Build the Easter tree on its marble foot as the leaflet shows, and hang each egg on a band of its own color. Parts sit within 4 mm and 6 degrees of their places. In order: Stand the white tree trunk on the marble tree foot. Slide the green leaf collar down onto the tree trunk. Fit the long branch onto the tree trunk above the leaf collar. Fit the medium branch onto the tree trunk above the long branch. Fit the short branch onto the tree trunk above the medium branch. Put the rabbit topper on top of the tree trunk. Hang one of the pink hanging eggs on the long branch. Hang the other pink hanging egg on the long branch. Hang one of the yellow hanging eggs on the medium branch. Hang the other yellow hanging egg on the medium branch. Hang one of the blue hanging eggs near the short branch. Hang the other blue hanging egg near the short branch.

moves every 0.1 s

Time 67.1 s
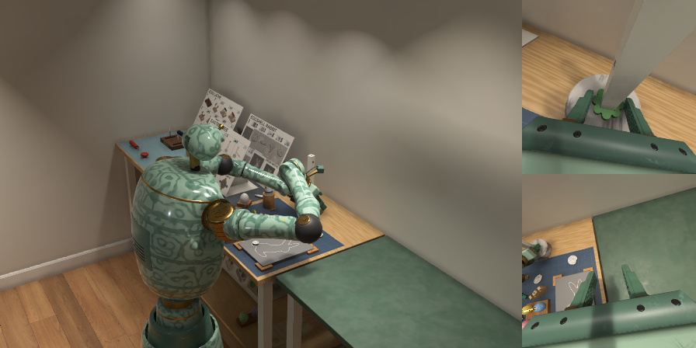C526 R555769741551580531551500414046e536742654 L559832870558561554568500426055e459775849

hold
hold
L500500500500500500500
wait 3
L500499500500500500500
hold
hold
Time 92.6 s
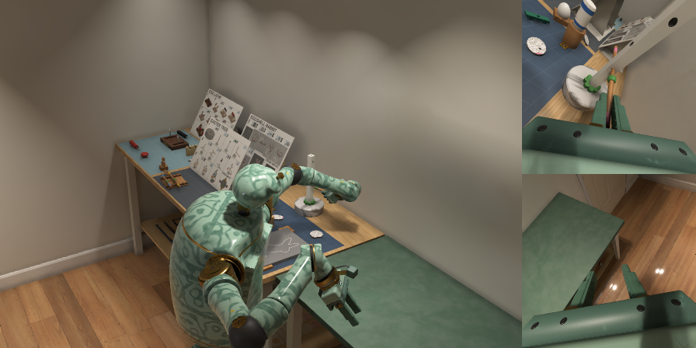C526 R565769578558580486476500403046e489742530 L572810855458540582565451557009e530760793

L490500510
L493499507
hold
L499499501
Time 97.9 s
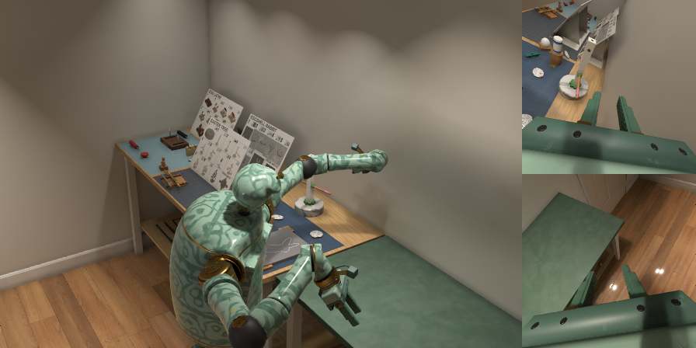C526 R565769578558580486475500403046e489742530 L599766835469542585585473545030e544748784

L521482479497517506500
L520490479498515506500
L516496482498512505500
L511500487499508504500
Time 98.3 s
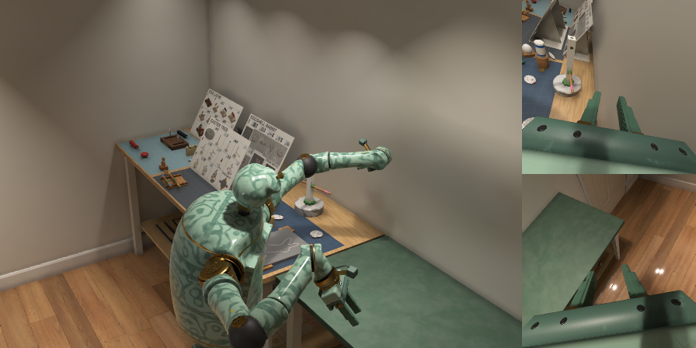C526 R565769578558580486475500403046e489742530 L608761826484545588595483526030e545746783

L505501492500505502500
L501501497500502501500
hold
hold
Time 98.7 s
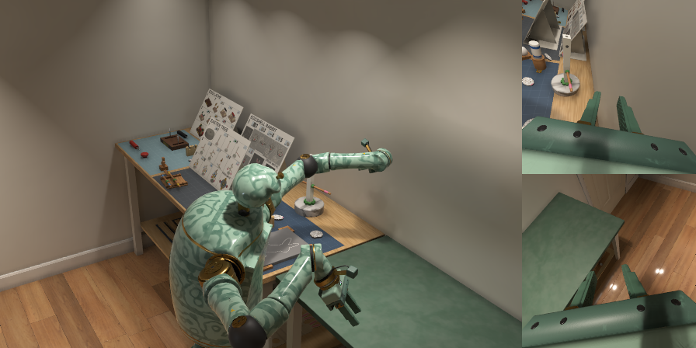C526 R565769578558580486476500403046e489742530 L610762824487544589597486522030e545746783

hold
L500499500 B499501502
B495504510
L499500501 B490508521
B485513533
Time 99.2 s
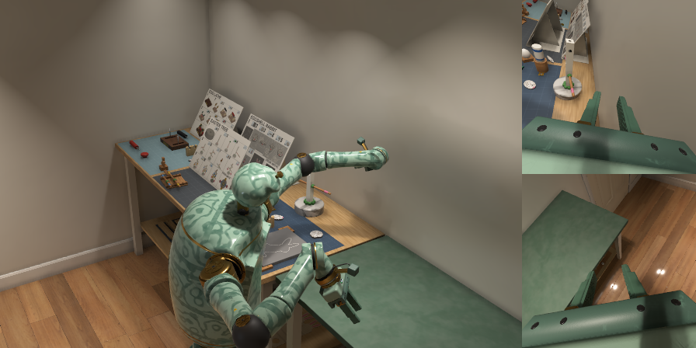C526 R566769583558580488479501402046e492742534 L603762830484544588596486525030e540746788

B480517543
B476520552
B472522560
B468525566
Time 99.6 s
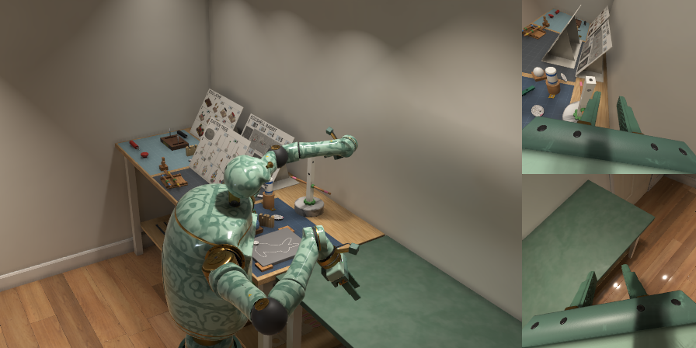C526 R570769612560580497494500400046e504742551 L568762861470544585591486539030e512746809

B466527572
B464528576
B463528578
B463528577
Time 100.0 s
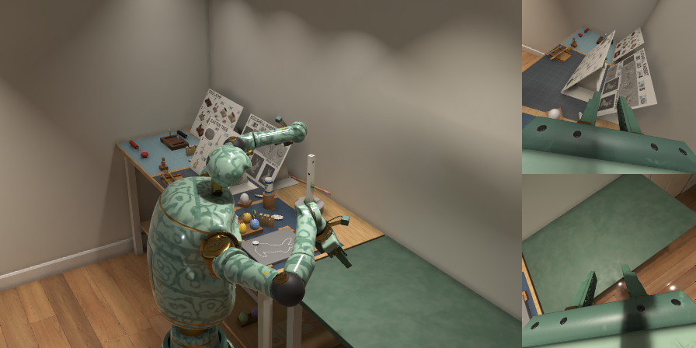C526 R566769654559580510517500401046e517742579 L508762896452545576579486559030e466746832

B464528575
B466527572
B469525567
B472523559
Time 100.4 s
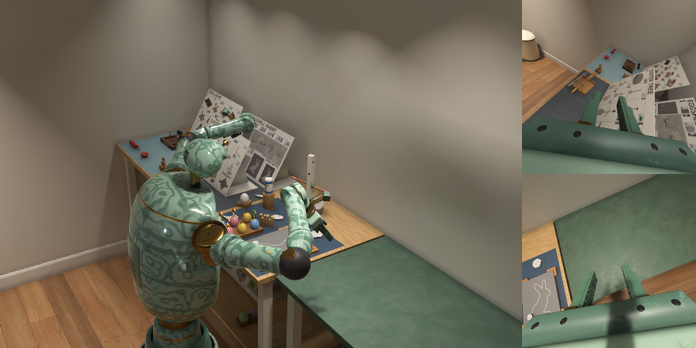C526 R554769692555580523538500408046e523742608 L444762916437545563565486575030e417746844

B476520551
B480516542
B485512532
B490508521
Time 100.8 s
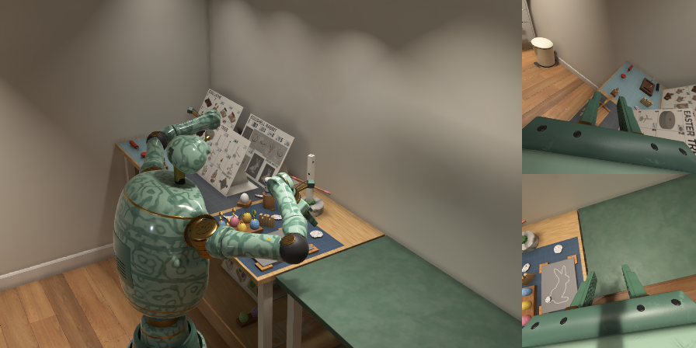C526 R543769713552580530550500413046e523742626 L404762920429545554554485583030e387746846

B496504510
hold
hold
hold
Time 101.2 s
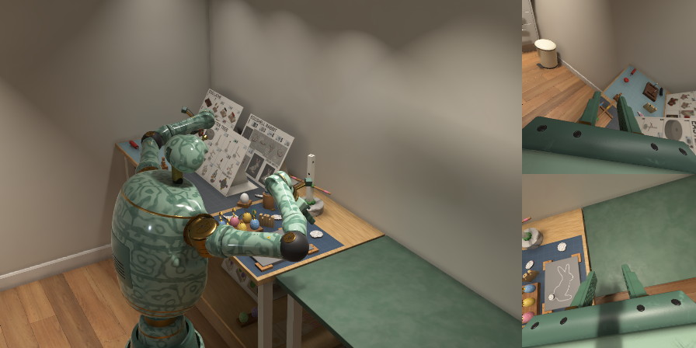C526 R542769716551580531552500414046e523742628 L399762920428544553553485584030e383746846

hold
hold
hold
L503504502499501501500
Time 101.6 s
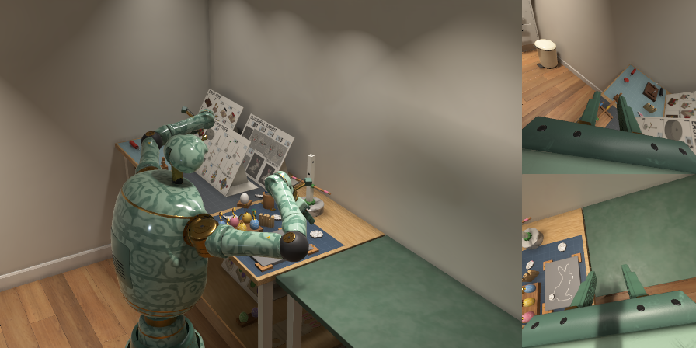C526 R542769716551580531552500414046e523742628 L399762920428544553553485584030e383746846

L505511506499502501500
L508523510498505502500
L511534512497508503497
L511543511496509504500
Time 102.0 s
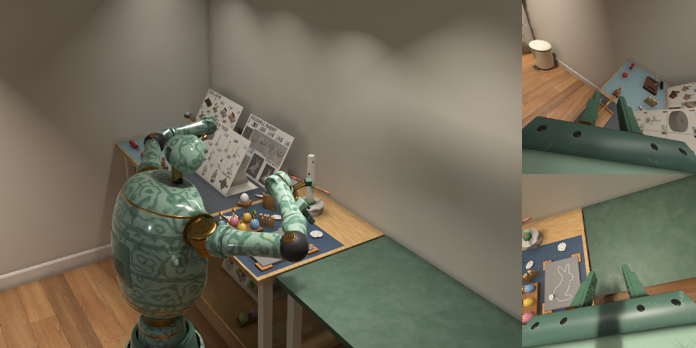C526 R542769716551580531552500414046e523742628 L403772924430544556559490580027e386749846

L510549510496511503500
L508551509497511503500
L506552507497511503500
L505552505497512502500e497512500
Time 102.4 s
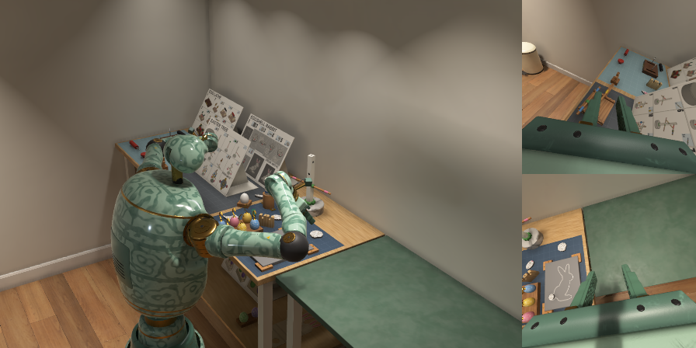C526 R542769716551580531552500414046e523742628 L406794929437543564571498571027e387756847

L502552503497512501500e496511500
L498552500497512501500e492512499
L494550496498513500500e484512498
L488540491498514498500e472508497
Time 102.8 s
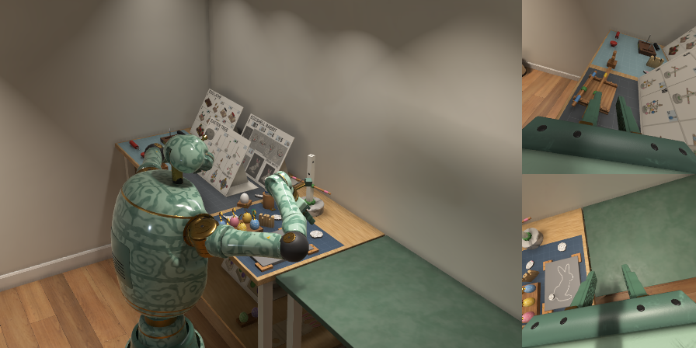C526 R542769716551580531552500414046e523742628 L406817929448545573582502557027e384761846

L483528488498513497500e464500494
L484516488499510497500e469498494
L490508492499507498500e478501495
L495503496e488501497
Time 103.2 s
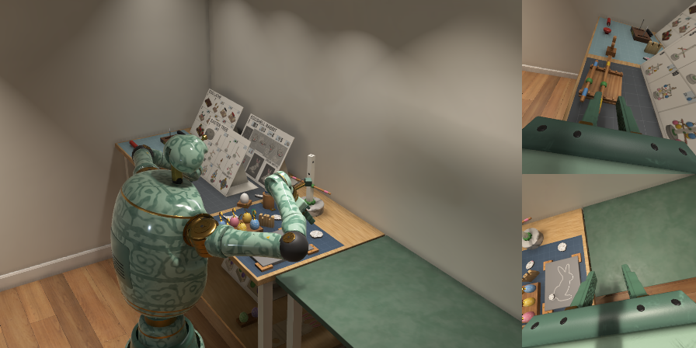C526 R542769715551580531552500414046e523742628 L400826924462548579590501543027e371761844

L498500499500501499500
L500499500
hold
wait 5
L499499500
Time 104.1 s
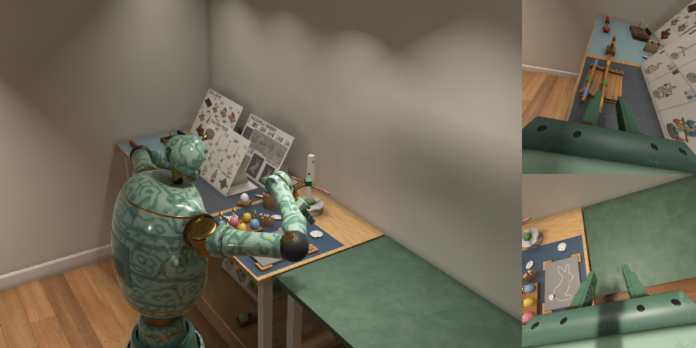C526 R542769716551580531552500414046e523742628 L399826924463548579591500542027e370761843

L498499500
hold
hold
hold
L497504501
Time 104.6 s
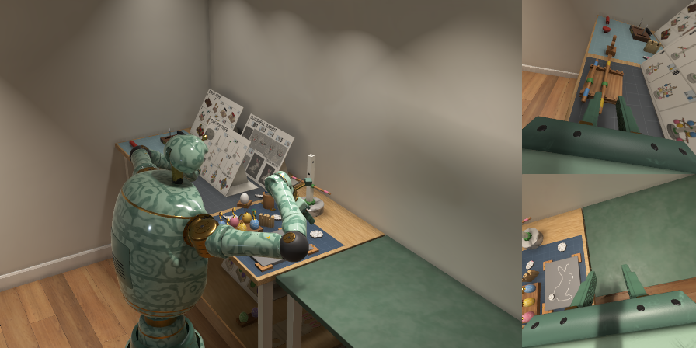C526 R542769716551580531552500414046e523742628 L399826924463548579591500542027e370761843

L494510504
L491518507
L489524509500499500500
L491523509
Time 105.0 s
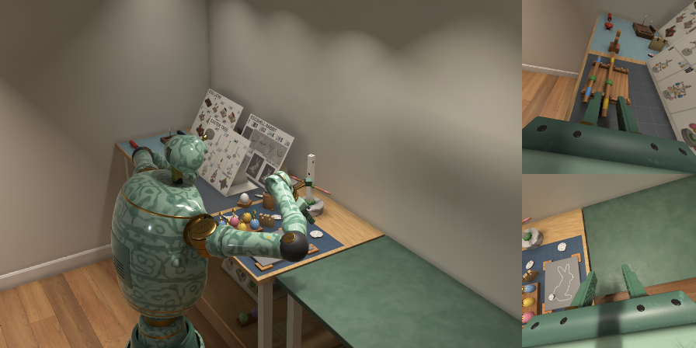C526 R542769716551580531552500414046e523742628 L395833927462548579590500543027e373764844

L494519507
L497512504
L499506502
L499502500
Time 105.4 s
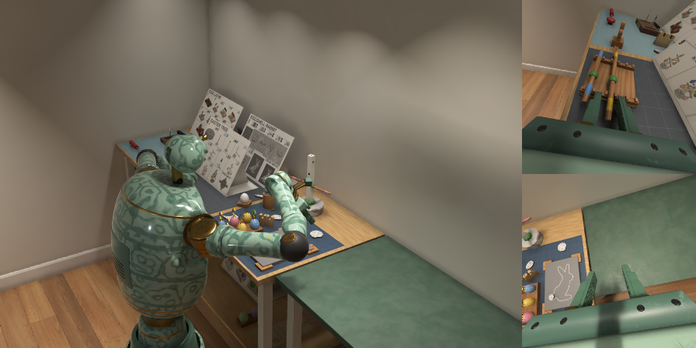C526 R542769716551580531552500414046e523742628 L393839930462548579590500543027e377766845

L499501500
hold
hold
L500500500500500500473
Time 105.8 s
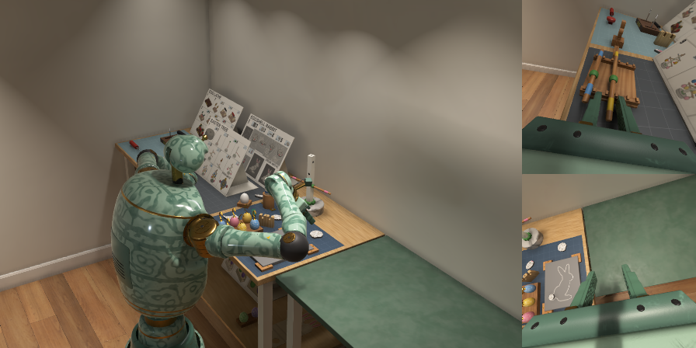C526 R542769716551580531552500414046e523742628 L393839930462548579590500543027e377766845

hold
hold
hold
hold
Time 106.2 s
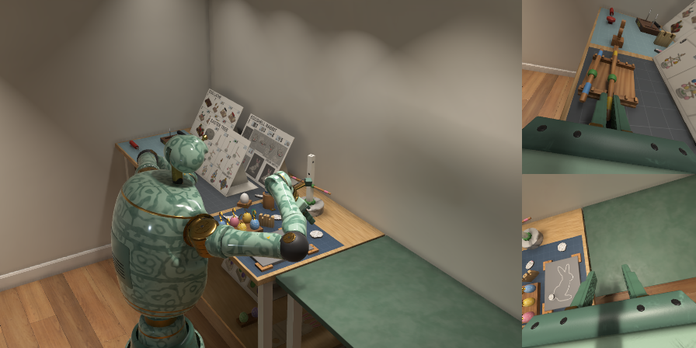C526 R542769716551580531552500414046e523742628 L393840930462548579590500543009e377766845

hold
L500492499
L502485499
L512481495501500502500
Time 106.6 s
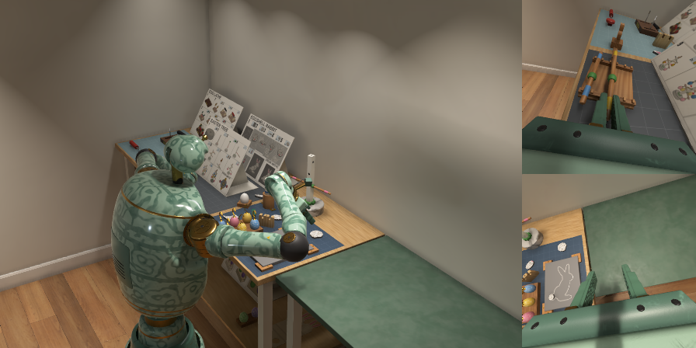C526 R542769716551580531552500414046e523742628 L394836929462548579590500543009e375765844

L524480489502501504500
L535483481502501504500
L540487474502501504500e519497504
L540487469503502504500
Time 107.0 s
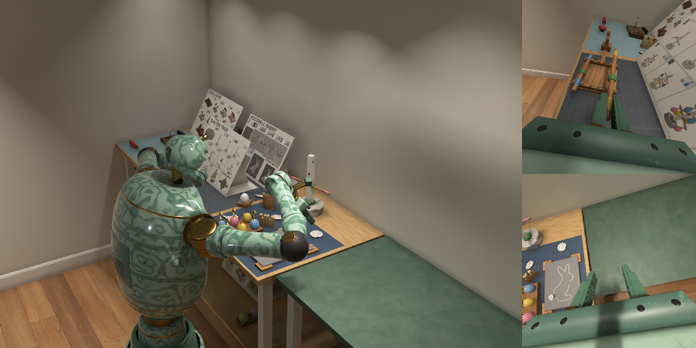C526 R542769716551580531552500414046e523742628 L406830923461545581591503542009e379763845

L538486465503503504500
L535485463502504503500
L533483462502505503500
L532483460501506502500
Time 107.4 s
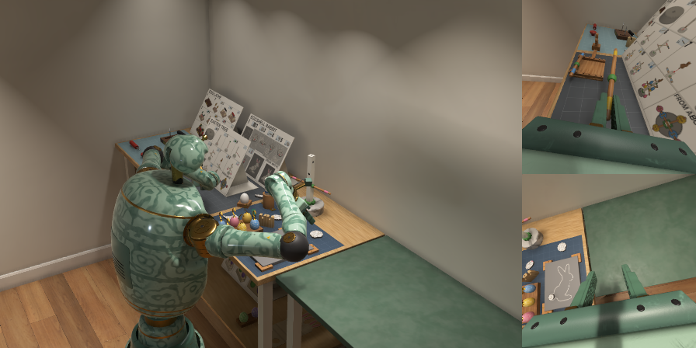C526 R542769716551580531552500414046e523742628 L424823906465539585593507535009e383763846

L531483460501506501500e511496501
L532482461501507501500e515496501
L534482462501509501500e518496501
L536483463500511501500e519496501
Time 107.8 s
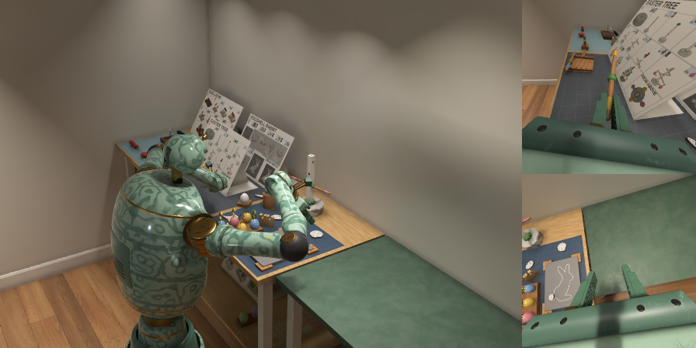C526 R542769716551580531552500414046e523741628 L439815889475538589597508524009e389761847

L538484464500512501500e519496501
L541484466499514500500e520495500
L543484467499516500500
L544486468498517500500
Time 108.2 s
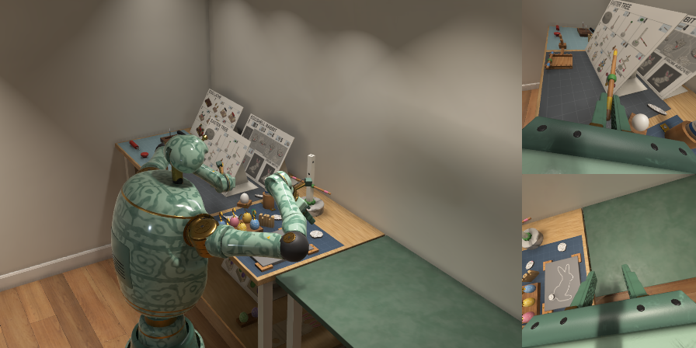C526 R542769716551580531552500414046e523742628 L458808874494539592600509503009e398759847

L545486469498517499500
L545486469498517499500
L546487468498518499500e523492496
L546489468498518499500e523491495
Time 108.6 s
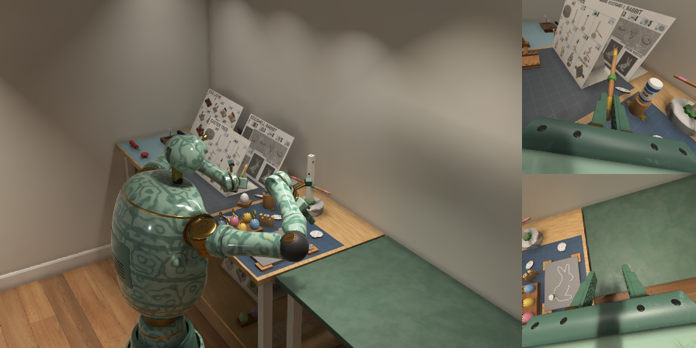C526 R542769716551580531552500414046e523742628 L478802861518542589597507477009e408757845

L546489469497518499500
L547492470497518499500
L547494471497519499500
L546495473497519499500
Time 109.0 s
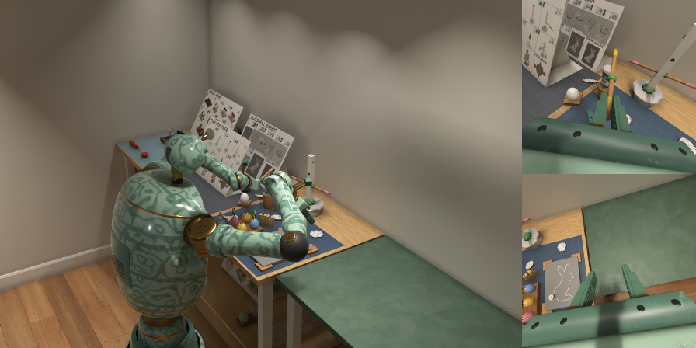C526 R542769715551580531552500414046e523741628 L499799848541545579587505452009e418754842

L545496474496519498500e515494494
L541497476496518498500
L536497478497516499500
L526498484498511499500
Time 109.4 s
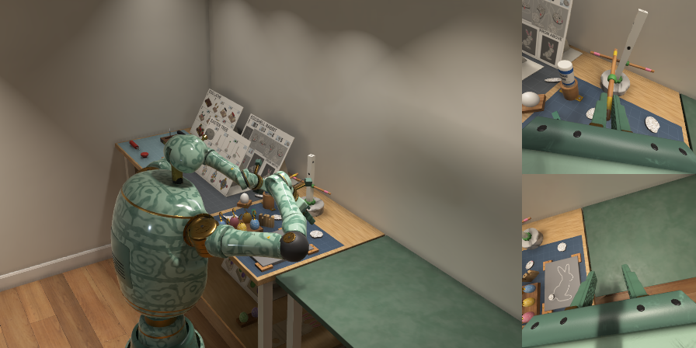C526 R542769715551580531552500414046e523741628 L518798838560549564572501431009e425753840

L515499490499507499500
L506499496
L501499499500501500500
L500499500
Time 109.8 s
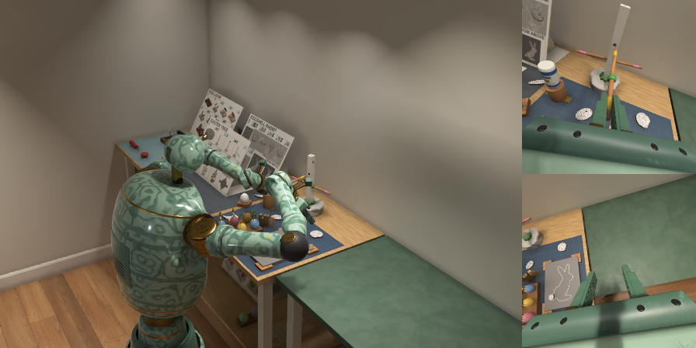C526 R542769716551580531552500414046e523741628 L522798835564549559568500426009e427753839

hold
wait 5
L500500501
L501500502
L501500502
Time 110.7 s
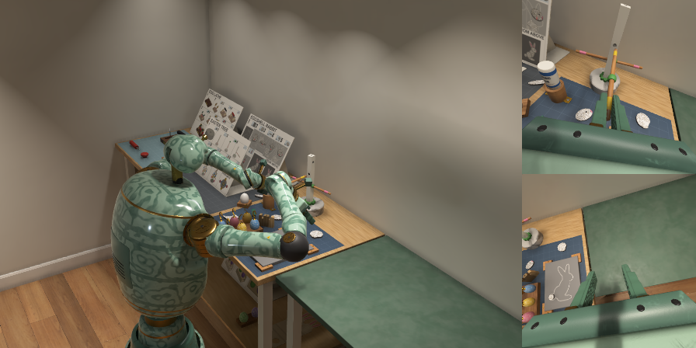C526 R542769715551580531552500414046e523741628 L523798836564549559568500426009e427753839

L501499502
L501499503
L502499504501500501500
L502499504
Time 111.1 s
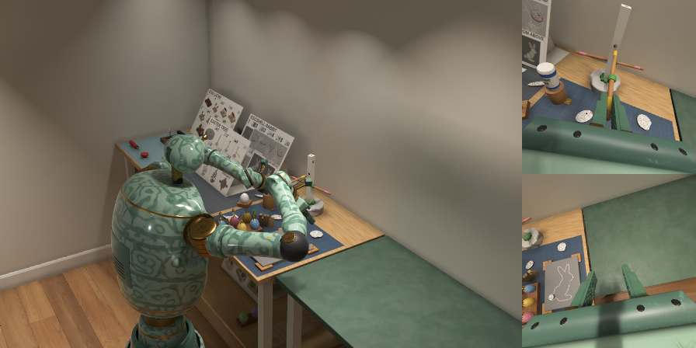C526 R542769715551580531552500414046e523741628 L523798837564549559568501426009e427753839

L502499504
L502499504
L502499504501500500500
L502500504
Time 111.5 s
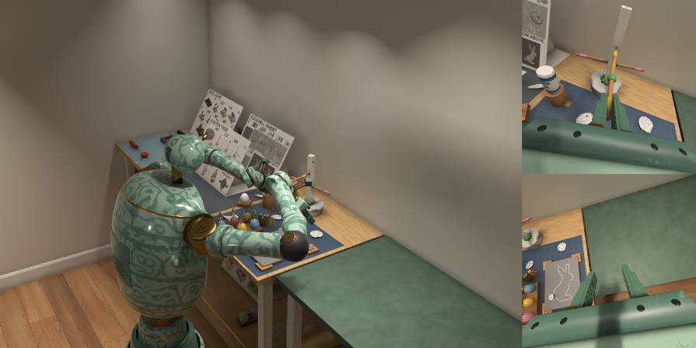C526 R542769716551580531552500414046e523741628 L525798839563549560568502426009e427753839

L503500504
L503499503
L503499503
L503499503
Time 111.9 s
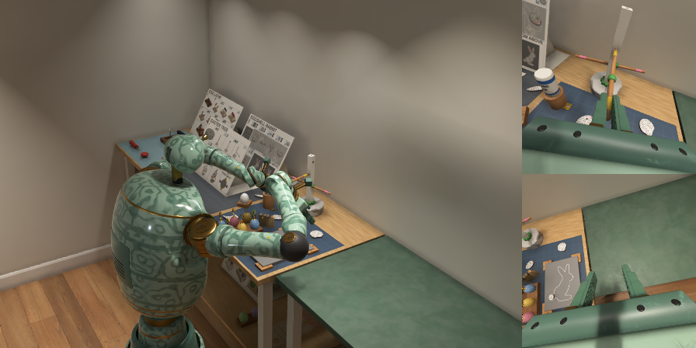C526 R542769716551580531552500414046e523741628 L526798841563549560568502426009e428753838

L503499503
L503499502
L502499502
L502500502
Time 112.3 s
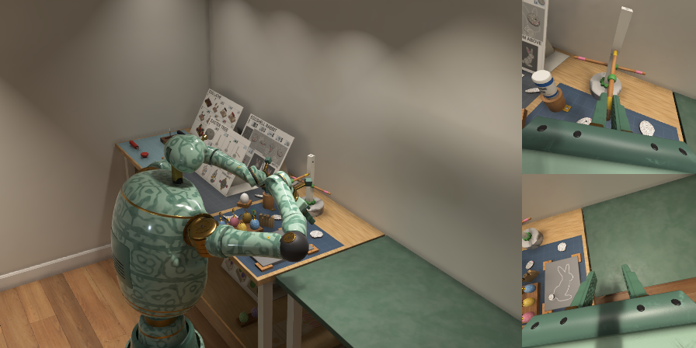C526 R542769715551580531552500414046e523741628 L527798842563549560568502426009e428753838

hold
L500499500
L500499500
hold
hold
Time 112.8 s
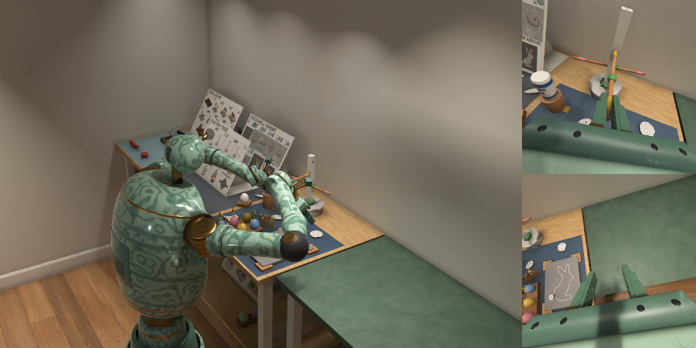C526 R542769716551580531552500414046e523741628 L528798842563549560568502426009e429753838

L504499504500500500509
L509499508
L514499512
L518499516
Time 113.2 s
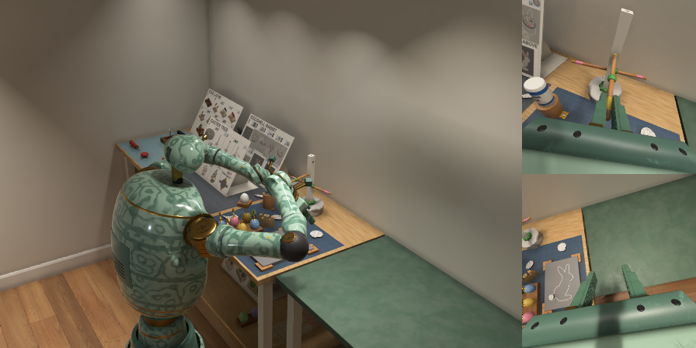C526 R542769715551580531552500414046e523741628 L533798847563549560568503427009e431753837

L519499517
L519499517
L519499516e514498491
L518499516
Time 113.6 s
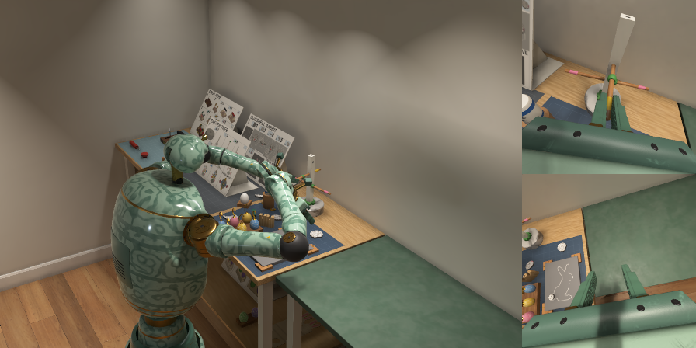C526 R542769716551580531552500414046e523741628 L540798854563549560568503427009e436754833

L517499515
L514500513
L510500509
L506499506
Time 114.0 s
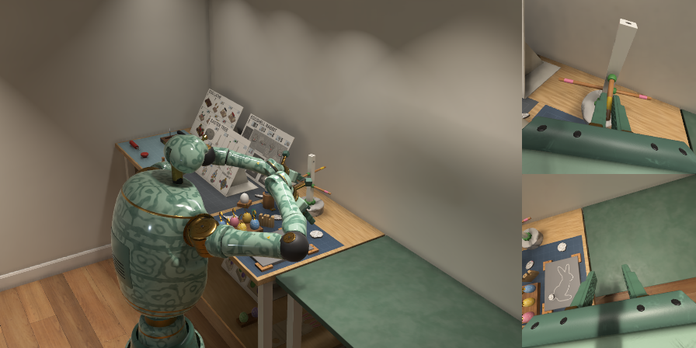C526 R542769716551580531552500414046e523741628 L547798860563549560568503427009e441755830

L503499503
hold
hold
L500500500500500500520
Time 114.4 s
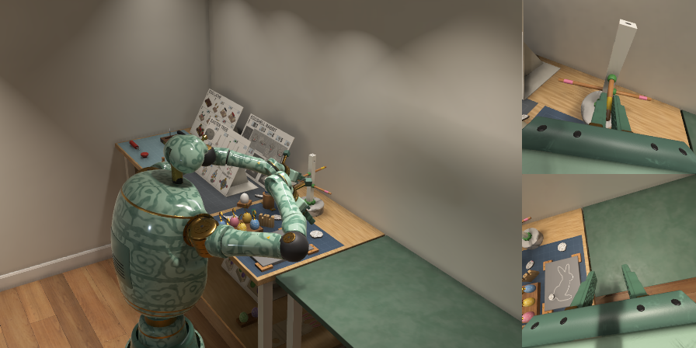C526 R542769715551580531552500414046e523741628 L548797860563549560568503426009e442755829

hold
hold
L499500500
hold
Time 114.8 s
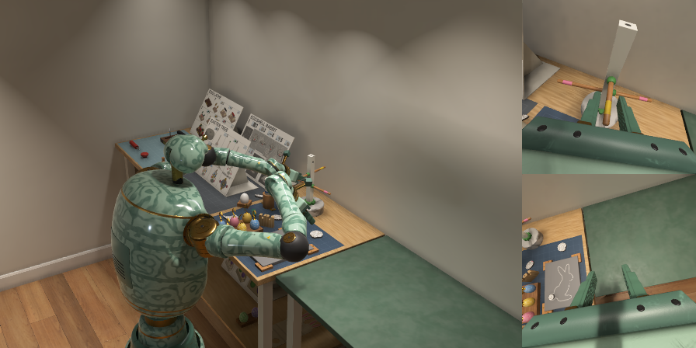C526 R542769715551580531552500414046e523742628 L548798860563549560568503426029e442755829

L496497498
L493494494
L489491490
L486489487
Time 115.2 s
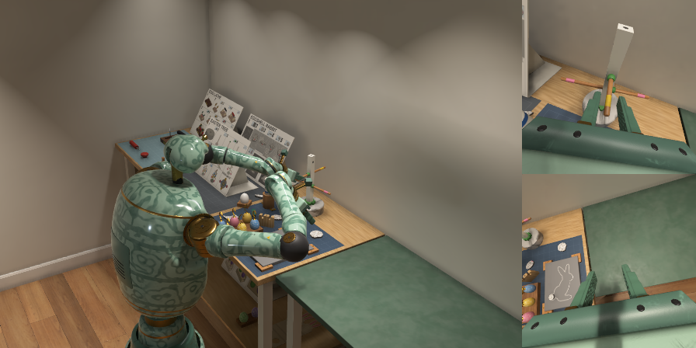C526 R542769716551580531552500414046e523742628 L544795857563549560568503426029e440753831

L487490490
L491493493
hold
L499498499
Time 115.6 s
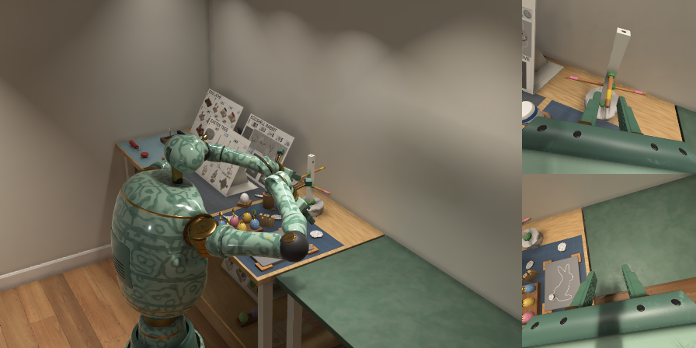C526 R542769715551580531552500414046e523742628 L541793855563549560568503427029e436751833

hold
hold
L493499501500499501500
L485500503499497501500
L473500508498494502500
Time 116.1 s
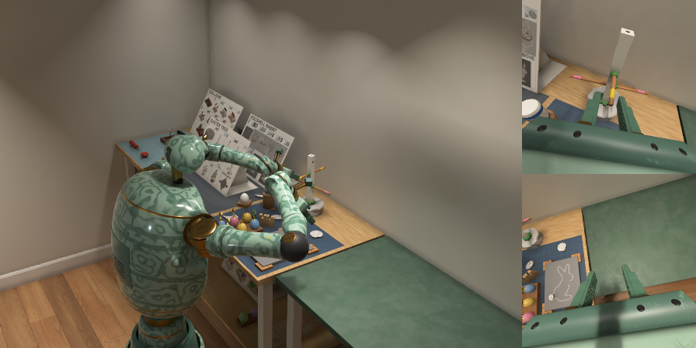C526 R542769715551580531552500414046e523742628 L538793855562550561569503428029e434751835

L461501510498491503500
L452505512498488503500
L448509513497486504500e475496512
L447512515497485504500
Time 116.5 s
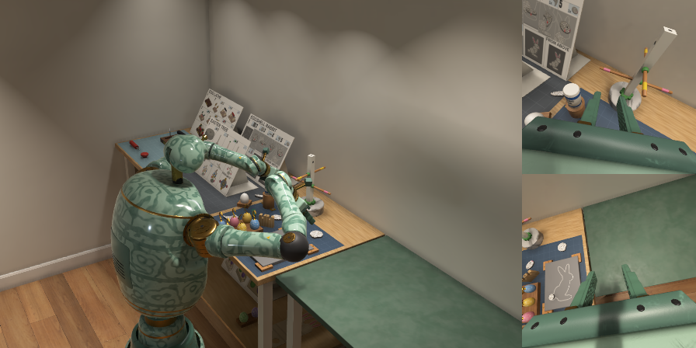C526 R542769716551580531552500414046e523742628 L518795860549555568580503440029e423749840

L448514515498483503500
L448517517499483503500
L449517519499483503500
L449516522499483503500
